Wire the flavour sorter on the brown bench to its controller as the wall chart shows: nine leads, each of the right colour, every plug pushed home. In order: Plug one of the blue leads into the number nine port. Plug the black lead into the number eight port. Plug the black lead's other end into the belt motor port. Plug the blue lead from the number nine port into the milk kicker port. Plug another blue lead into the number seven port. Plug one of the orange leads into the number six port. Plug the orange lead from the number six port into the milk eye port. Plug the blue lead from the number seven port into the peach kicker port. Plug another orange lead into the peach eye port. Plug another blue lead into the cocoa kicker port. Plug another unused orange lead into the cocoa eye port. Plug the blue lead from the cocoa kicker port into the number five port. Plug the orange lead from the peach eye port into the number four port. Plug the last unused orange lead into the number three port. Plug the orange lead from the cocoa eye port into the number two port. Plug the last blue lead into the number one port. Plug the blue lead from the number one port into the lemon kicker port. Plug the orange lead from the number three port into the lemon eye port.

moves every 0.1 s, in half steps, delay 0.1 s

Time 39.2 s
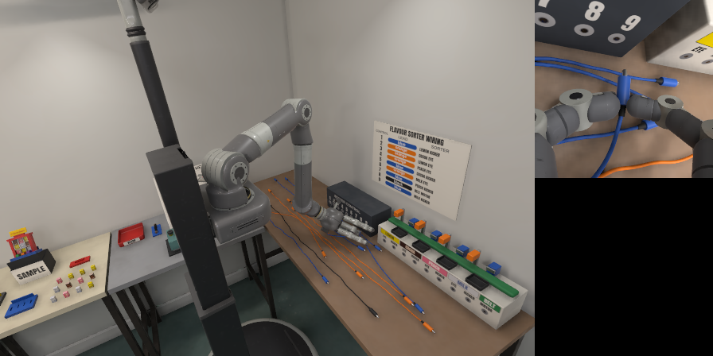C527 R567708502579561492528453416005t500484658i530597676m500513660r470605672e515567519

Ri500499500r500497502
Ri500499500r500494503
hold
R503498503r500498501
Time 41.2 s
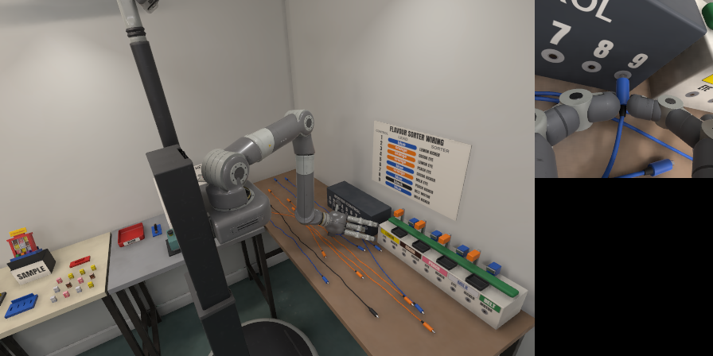C527 R575707506589544509531454417005t500484658i530595676m500513660r470595676e516578519

R504502501504494487500
R506500502
R508498502
hold
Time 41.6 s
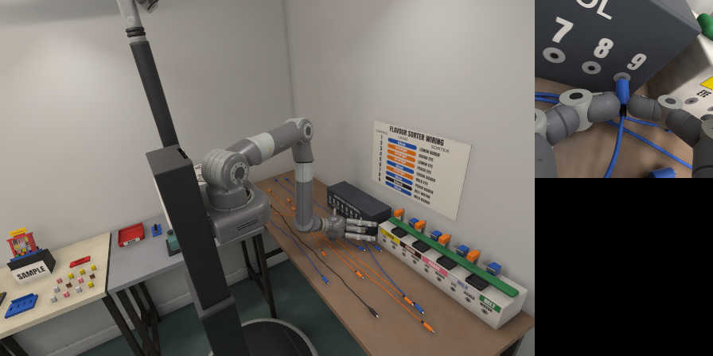C527 R575707506592536514531453417005t500484658i530595676m500513660r470595676e515587521

R508500502
hold
hold
R504500501t500505497m500491495
Rt500502499m500496498
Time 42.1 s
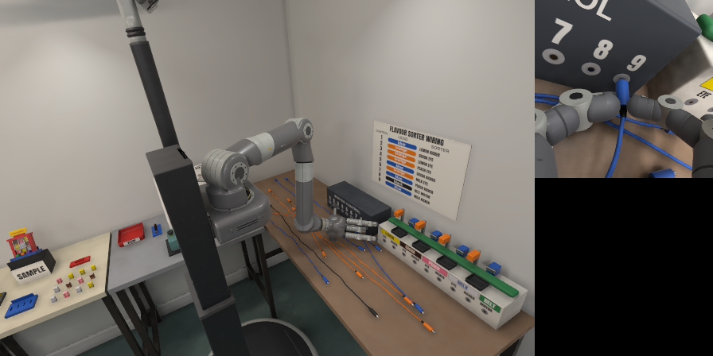C527 R576707506592536514531453417005t500484658i530595676m500513660r470595676e515587521

R502500499t500499500m500501500
R501500498499500502500t500498500m500502500
R495502495498504508500t500496500m500504500
R490506491494506513500t500497500
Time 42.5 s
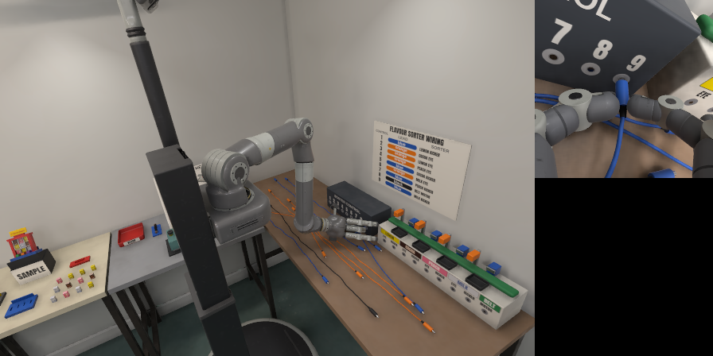C527 R576707506592536514531453417006t500483658i530595676m500513660r470595676e516586521

R487508488494506515500i500505497r500505497
R487508488494506513500i500516492r500517491
R493504494497504510500i500517491r500522486
Ri500520487r500518488
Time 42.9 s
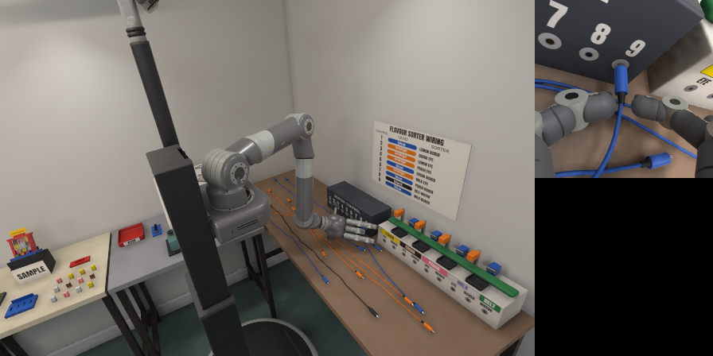C527 R573709504589545508532453418012t500481658i530601673m500517660r470601673e516581520

R500500500i500515489r500513490
Rt500505500i500512490m500496500r500510492
Rm500495500
Rt500505500
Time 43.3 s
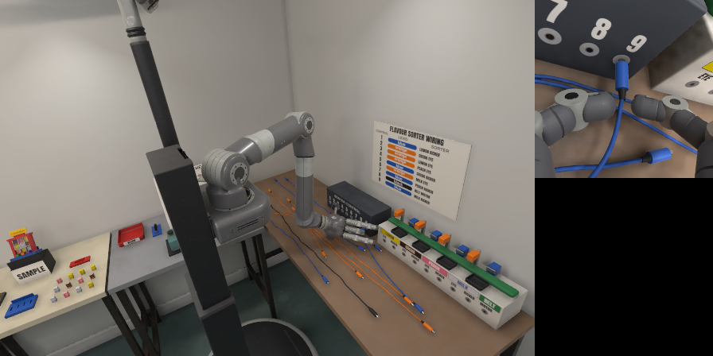C527 R573709504588547508532453418011t500481658i530622659m500516660r470621660e517580519

Rt500504500m500495500
Rt500504500m500495500
Rt500504500m500495500
Rt500505500m500500499
